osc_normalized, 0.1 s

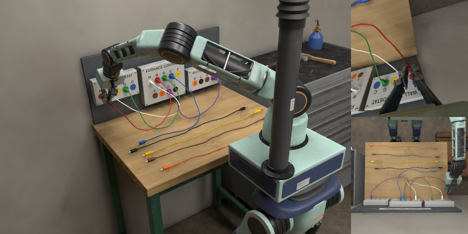R 676 345 168, 57 1 -82, -1 100 0, 11. Base. Camera -622 742 785, 77 -42 -48, -51 -86 -6

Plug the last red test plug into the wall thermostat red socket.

[0.036, 0.003, 0.002, 0.000, 0.000, 0.000, 1.00, 0.000, 0.000, 0.000]
